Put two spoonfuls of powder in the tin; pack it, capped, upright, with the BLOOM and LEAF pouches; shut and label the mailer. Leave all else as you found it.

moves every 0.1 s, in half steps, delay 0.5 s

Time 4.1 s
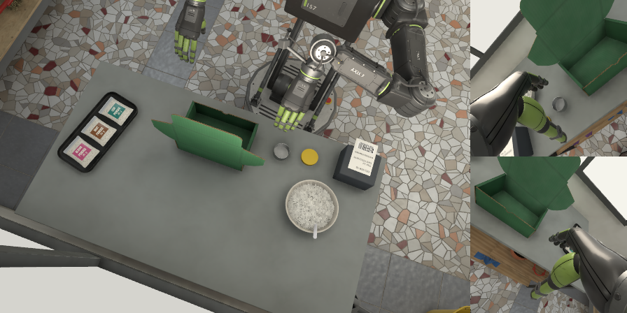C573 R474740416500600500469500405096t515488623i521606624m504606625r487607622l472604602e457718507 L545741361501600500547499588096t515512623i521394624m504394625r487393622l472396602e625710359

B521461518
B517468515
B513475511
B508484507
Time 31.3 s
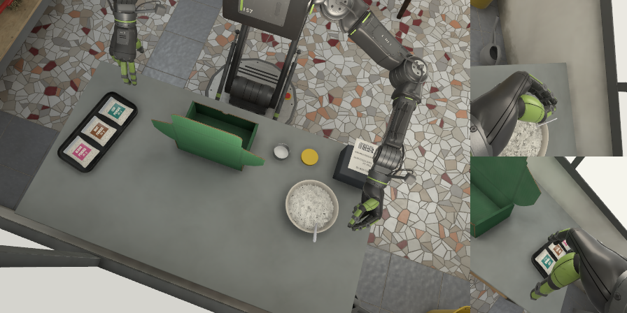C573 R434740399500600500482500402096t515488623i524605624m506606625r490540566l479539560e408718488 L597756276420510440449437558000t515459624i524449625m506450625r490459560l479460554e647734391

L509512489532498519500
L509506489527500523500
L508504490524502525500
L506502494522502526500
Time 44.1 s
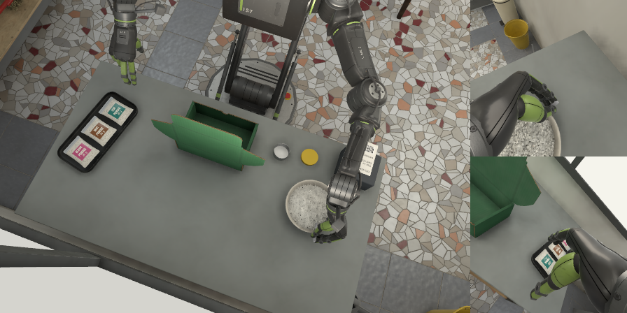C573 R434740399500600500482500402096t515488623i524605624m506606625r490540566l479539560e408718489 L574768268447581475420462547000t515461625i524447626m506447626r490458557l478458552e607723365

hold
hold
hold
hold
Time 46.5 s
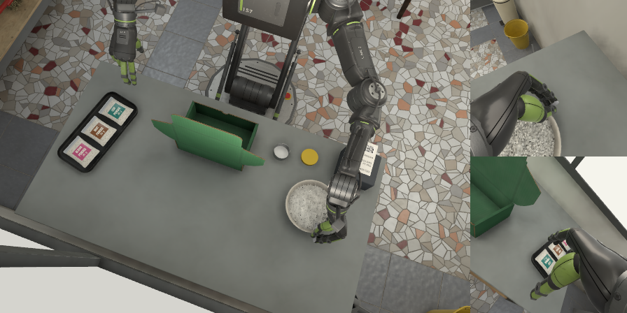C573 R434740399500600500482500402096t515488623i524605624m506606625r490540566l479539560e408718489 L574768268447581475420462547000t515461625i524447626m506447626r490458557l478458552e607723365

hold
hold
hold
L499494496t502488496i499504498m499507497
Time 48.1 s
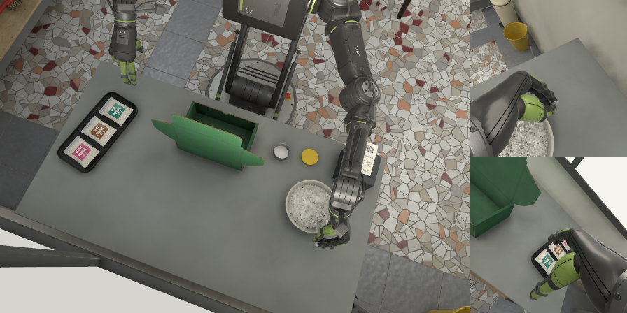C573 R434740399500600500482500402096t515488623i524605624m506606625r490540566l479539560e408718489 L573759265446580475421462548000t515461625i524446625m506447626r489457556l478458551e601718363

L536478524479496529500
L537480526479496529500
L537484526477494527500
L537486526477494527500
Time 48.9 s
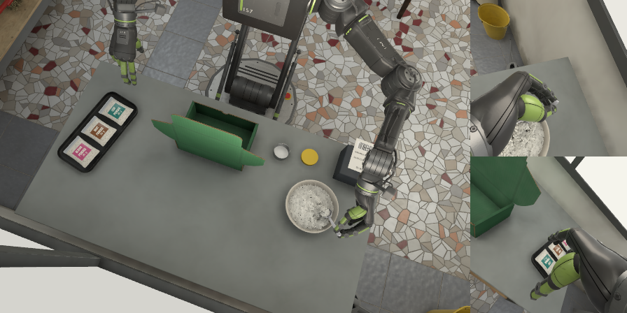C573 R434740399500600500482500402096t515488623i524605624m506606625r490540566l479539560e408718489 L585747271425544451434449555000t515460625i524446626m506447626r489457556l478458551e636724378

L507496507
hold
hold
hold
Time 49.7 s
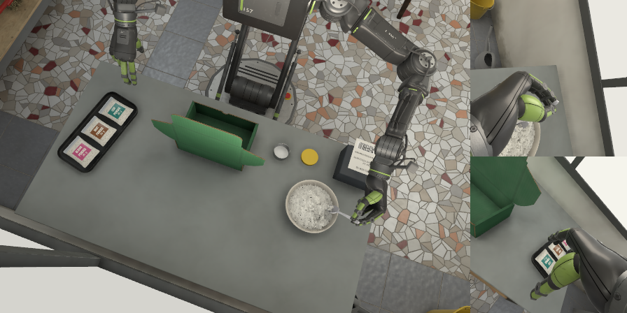C573 R434740399500600500482500402096t515488623i524605624m506606625r490540566l479539560e408718488 L596743278421510440445445563000t515460625i524446626m507447626r490457556l478458551e651726392

L506518494501500502500
L512540485502500503500
L509548489505502504500
L504540495508500504500
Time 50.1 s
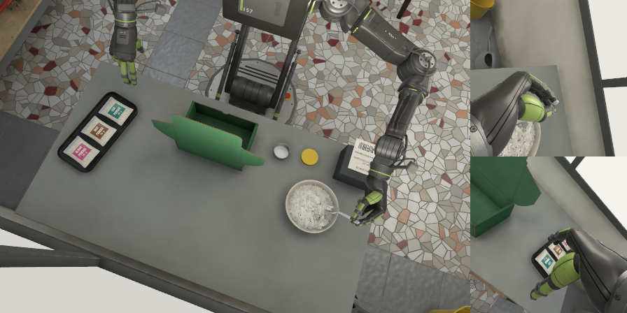C573 R434740399500600500482500402096t515488623i524605624m506606625r490540566l479539560e408718488 L596744278421510440445445563000t515460625i524446626m507447626r490457556l478458551e651726392

L499532503509500506500
L497528507512498507500
L497528507519496511500
L498530504526494514500
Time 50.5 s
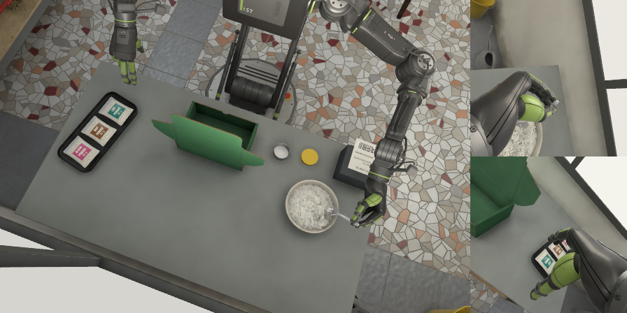C573 R434740399500600500482500402096t515488623i524605624m506606625r490540566l479539560e408718488 L597748276421510440446444563000t515460625i524446626m507447626r490457556l478458551e650728391

L500528500532494515500
L502524496532496515500
L502520496532496515500m499508495
L505518497532496515500e480496477
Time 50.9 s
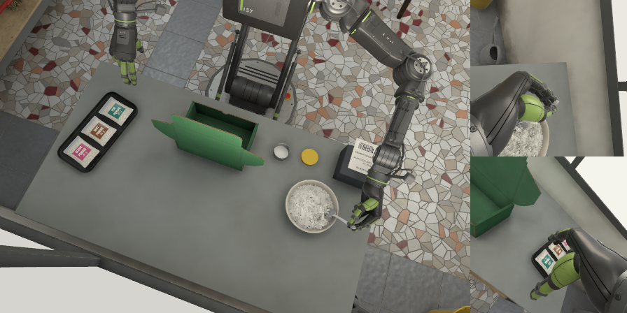C573 R434740399500600500482500402096t515488623i524605624m506606625r490540566l479539560e408718488 L597756276420510440448438559000t516461625i524446626m507447626r490457556l478458551e648729390

L507510493531498518500
L510506491529500519500
L508504490526500521500
L507502493521502524500
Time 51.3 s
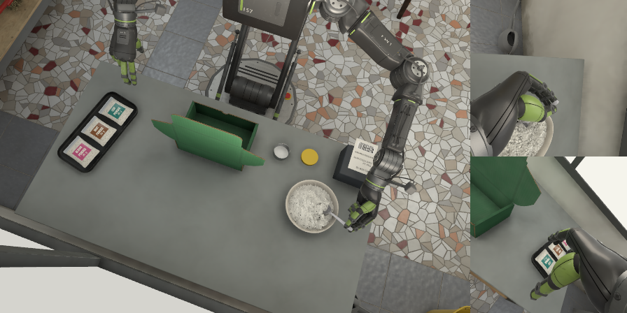C573 R434740399500600500482500402096t515488623i524605624m506606625r490540566l479539560e408718488 L597763276421515440454422541000t516461625i524446626m507447626r490457556l478458551e646731388

L505500497518502524500
L502496499518502524500
L499492503517502525500
L496492505516502523500
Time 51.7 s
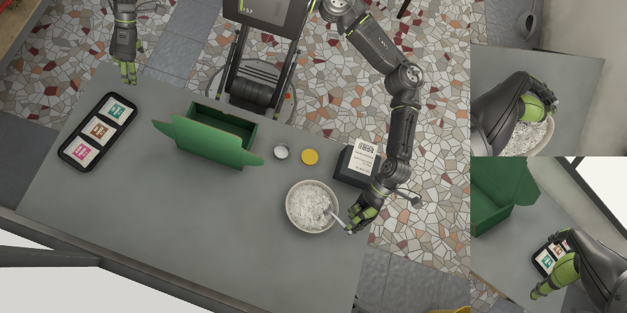C573 R434740399500600500482500402096t515488623i524605624m506606625r490540566l479539560e408718488 L599766274420518442464409521000t516461625i524446626m507447625r490457556l478458551e640731383

L498494504510500515500
L499494503
hold
hold
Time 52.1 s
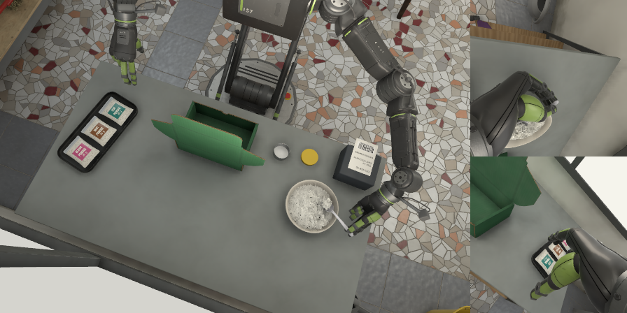C573 R434740399500600500482500402096t515488623i524605624m506606625r490540566l479539560e408718488 L599766273417513446481402506000t516461625i524446626m507447625r490457556l478458551e633732378

hold
hold
Li499504499m498508496
hold
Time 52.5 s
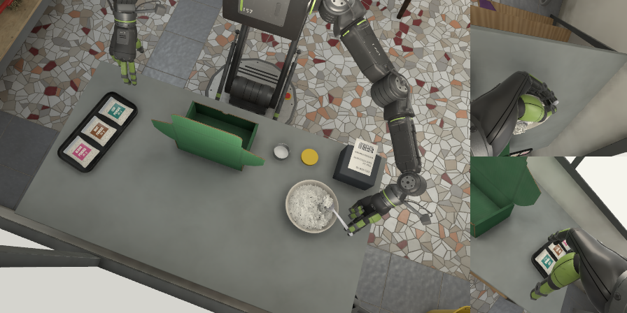C573 R434740399500600500482500402096t515488623i524605624m506606625r490540566l479539560e408718488 L599765273416507447493400499000t516461625i524446626m507447625r490457556l478458551e630732375

hold
hold
hold
hold
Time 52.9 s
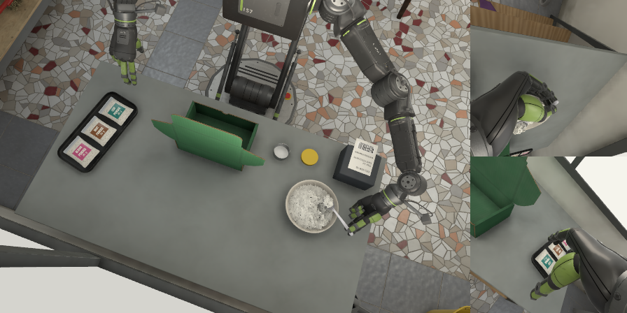C573 R434740399500600500482500402096t515488623i524605624m506606625r490540566l479539560e408718488 L599765273416507447492400499000t516461625i524446626m507447625r490457556l478458551e630732375

hold
L496496508
L491496516
L483494526
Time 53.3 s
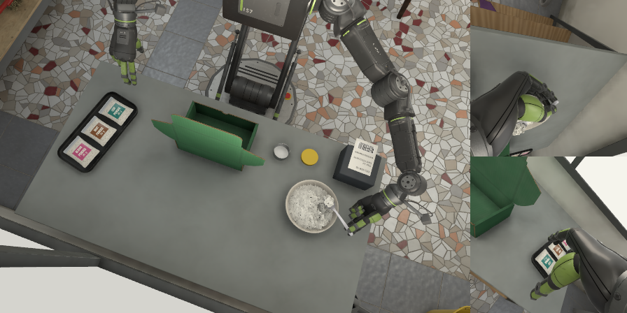C573 R434740399500600500482500402096t515488623i524605624m506606625r490540566l479539560e408718488 L599765273416507447492400499000t516460625i525446626m506447625r490457556l478458551e630732375

L479490533
L474486544500502500500
L469486550501502497500
L465486555
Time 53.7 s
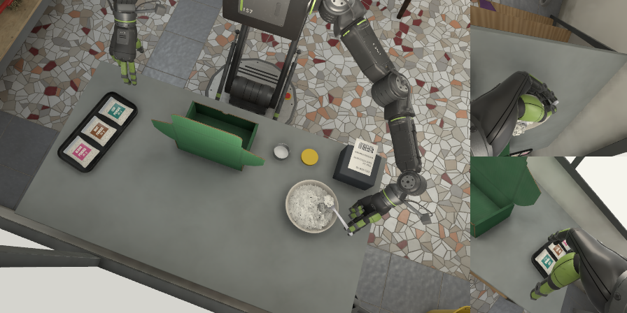C573 R434740399500600500482500402096t515488623i524605624m506606625r490540566l479539560e408718488 L599765274416507447492400499000t516460625i525446626m506448625r490457556l478458551e631732376

L465486555499502498500
L466490554499502498500
L465494552501502497500
L465496552
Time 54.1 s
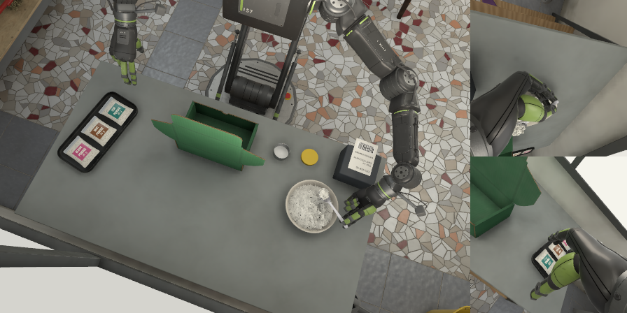C573 R434740399500600500482500402096t515488623i524605624m506606625r490540566l479539560e408718488 L595764280416507447492400499000t516460625i525446626m506448625r490457556l478458551e639732382

L464498553501500497500
L466498554
L465498552499502498500
L465500552499502496500
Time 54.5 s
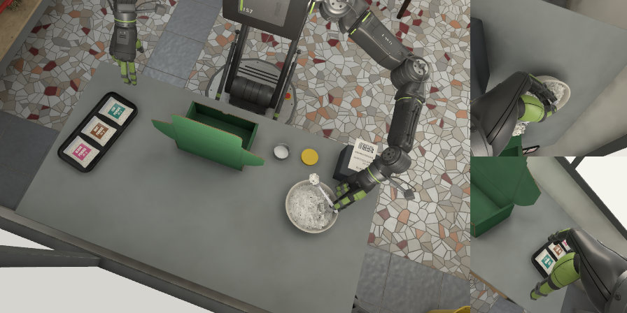C573 R434740399500600500482500402096t515488623i524605624m506606625r490540566l479539560e408718488 L587762291416509447490400499000t516460625i525446626m506448625r490457556l478458551e648730390

L465504552499502496500
L469508547495502496500
L473514542491502494500
L483516528482500488500t500488496m500507497
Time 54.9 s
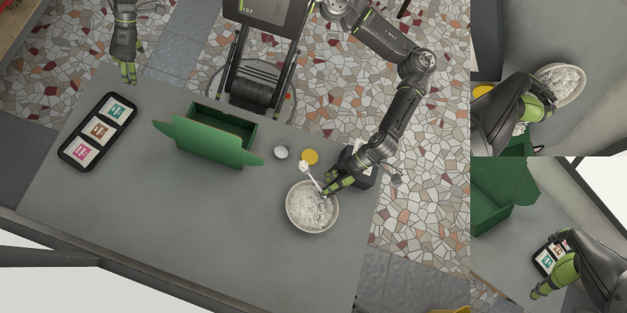C573 R434740399500600500482500402096t515488623i524605624m506606625r490540566l479539560e408718488 L580762302416511447488401499000t516460625i525446626m506448625r490457556l478458551e653727395

L491514516476500485500
L493510507478500488500
L495506503483500490500e500528507
L495504503486502490500e495554511
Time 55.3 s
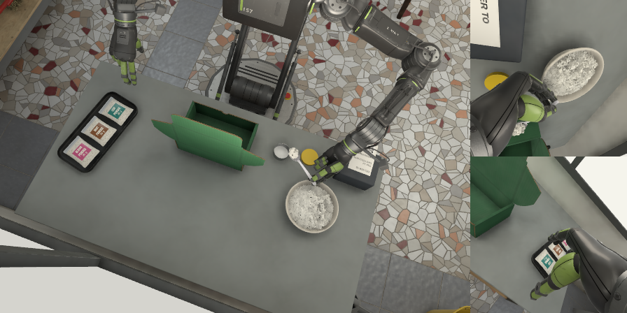C573 R434740399500600500482500402096t515488623i524605624m506606625r490540566l479539560e408718488 L573763313416512448485401501000t516460625i525446626m506448625r490457556l478458551e655725398

L501504504483500490500e495564518
L502490506477498487500e496562522
L499478510470498484500e494558523
L496472512466498482500e493552522
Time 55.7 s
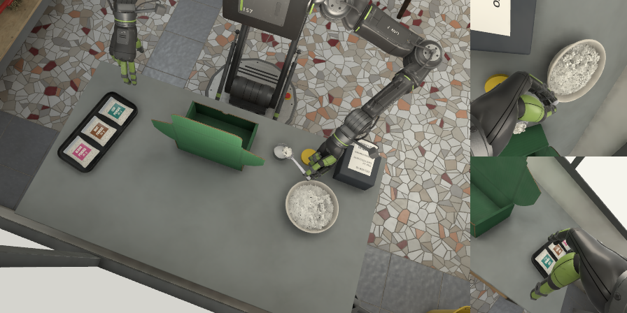C573 R434740399500600500482500402096t515488623i524605624m506606625r490540566l479539560e408718488 L570766317417512446477404515000t515460625i525446626m507447626r490457556l478458551e656725400

L493472514466498482500e487554521
L491472518468498481500e480562521
L489476519468498481500e476568526
L487478521466500482500e471572529
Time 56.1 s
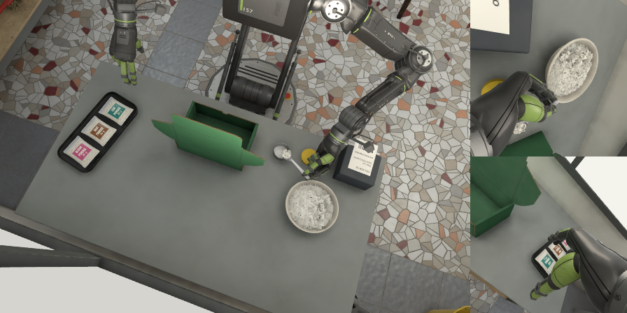C573 R434740399500600500482500402096t515488623i524605624m506606625r490540566l479539560e408718488 L569767318417512445469409528000t515460625i525446626m507447626r490457556l478458551e655737403

L487476523466500482500e466574532
L486478526468498481500e460574534
L486480526468498481500e455574540
L485482527466500482500e449572546
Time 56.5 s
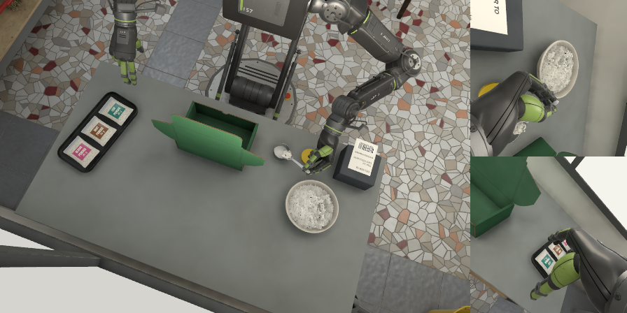C573 R434740399500600500482500402096t515488623i524605624m506606625r490540566l479539560e408718488 L568761321419509442457424548000t515460625i525446626m507447626r490457556l478458551e653749408

L484484530466500482500e450566551
L482486531468498481500
L483490528471498481500
L490494517481500489500
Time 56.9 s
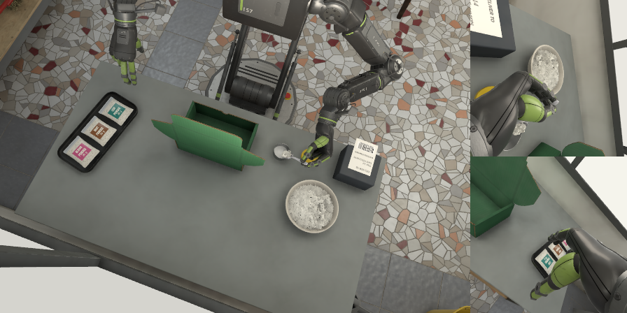C573 R434740399500600500482500402096t515488623i524605624m506606625r490540566l479539560e408718488 L565756326420506440447445564000t515460625i525446626m507447626r490457556l478458551e646764414

hold
hold
hold
hold
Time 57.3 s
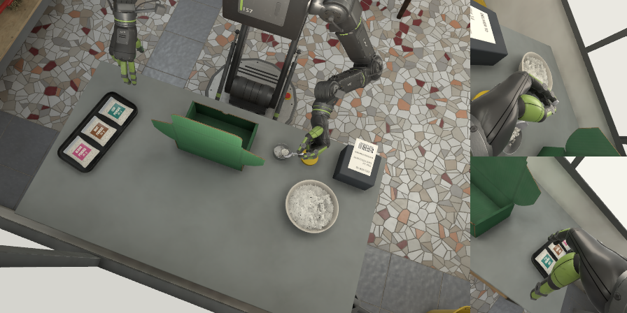C573 R434740399500600500482500402096t515488623i524605624m506606625r490540566l479539560e408718488 L562753332421503439441470575000t515460625i525446626m507447626r490457556l478458551e637777424

hold
L502500499
hold
L502500499
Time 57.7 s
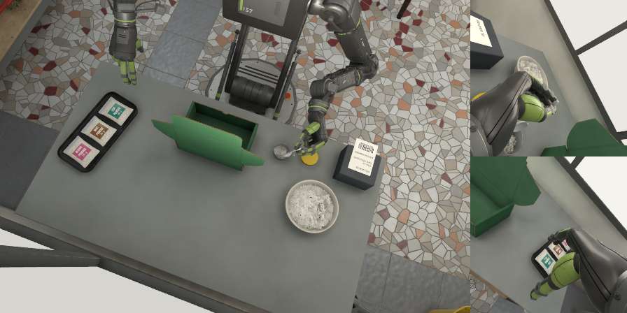C573 R434740399500600500482500402096t515488623i524605624m506606625r490540566l479539560e408718488 L560752334421502439440479577000t515460625i525446626m507447626r490457556l478458551e635779427

hold
L500500500
L502496496502500503500
L509486484514500510500
L517474472524500515500
L523470456527500515500
L529472439524500515500e524452436
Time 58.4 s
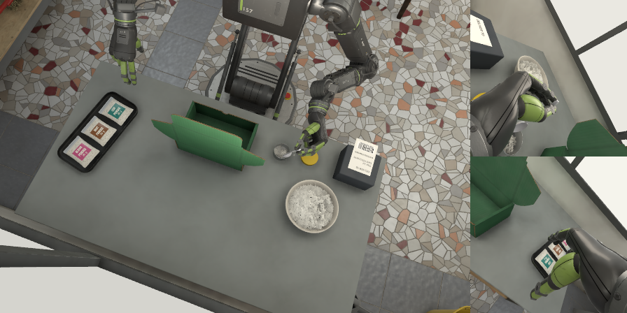C573 R434740399500600500482500402096t515488623i524605624m506606625r490540566l479539560e408718488 L560752334421501439440479577000t515460625i525446626m507447626r490457556l478458551e635779427

L536472425519502511500e524448438
L541476414514502507500e516452446
L543482413511500505500e509460453
L544488415505500504500e505466461
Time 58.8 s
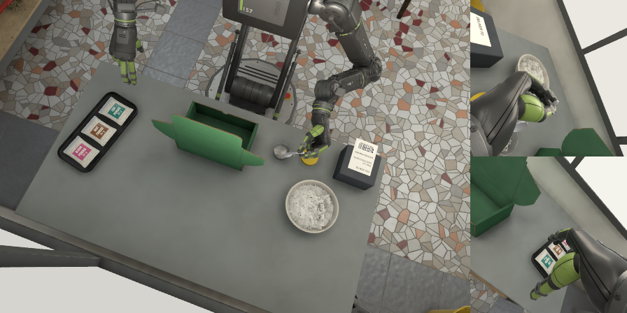C573 R434740399500600500482500402096t515488623i524605624m506606625r490540566l479539560e408718488 L563748328421503439442463573000t515460625i525446626m507447626r490457556l478458551e637774418

L545498419504500502500e502472467
L544502422e499474469
L544504422e496476469
L544506422e491478465
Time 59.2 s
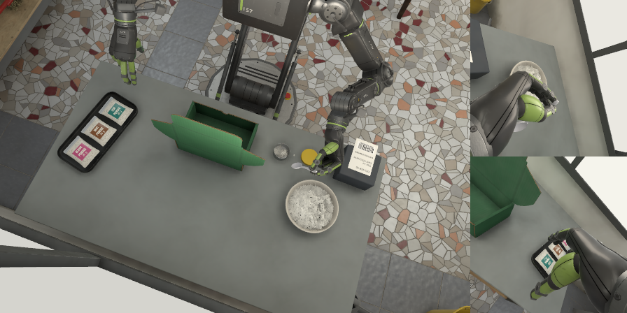C573 R434740399500600500482500402096t515488623i524605624m506606625r490540566l479539560e408718488 L570744313420505440445452569000t515460625i525446626m507447626r490457556l478458551e640767408

L544506422e485478464
L542508423500500500500e481478462
L536518432503500501500
L529532447504498502500
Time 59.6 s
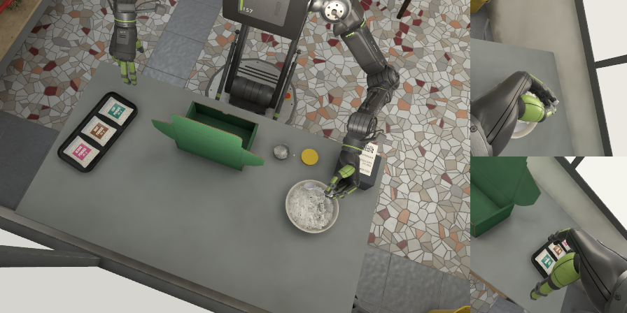C573 R434740399500600500482500402096t515488623i524605624m506606625r490540566l479539560e408718488 L579744295420505440446449567000t515460625i525446626m507447626r490457556l478458551e641760401

L520542465504498502500
L510548483507500503500
L502540499508500504500
L496534508511498505500
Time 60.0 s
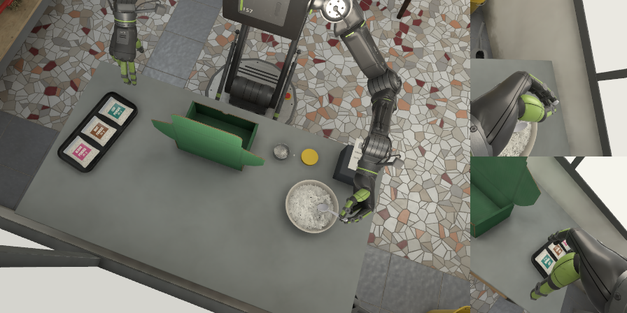C573 R434740399500600500482500402096t515488623i524605624m506606625r490540566l479539560e408718488 L588745278420505440447449567000t515460625i525446626m507447626r490457556l478458551e638755393

L494532509520496508500
L496532505528496510500
L500528500534494511500
L502526499535494513500
